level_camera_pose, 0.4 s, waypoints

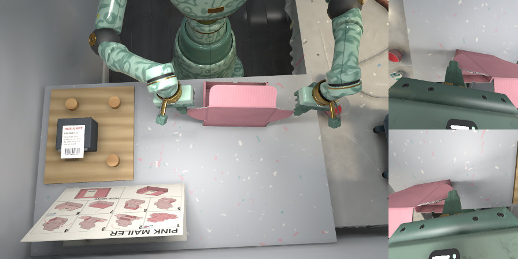R -44 902 299, 23 97 -8, -97 24 1, 0. L 315 902 293, -24 97 -6, -97 -24 3, 0. Base. Camera 1086, -1 97 25, 100 1 0
R489726325523597492403524501000 L579726323476597494403476503000 B500500500

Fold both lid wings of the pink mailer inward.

R491726331523597500403523503000 L577725330476597502403476502000
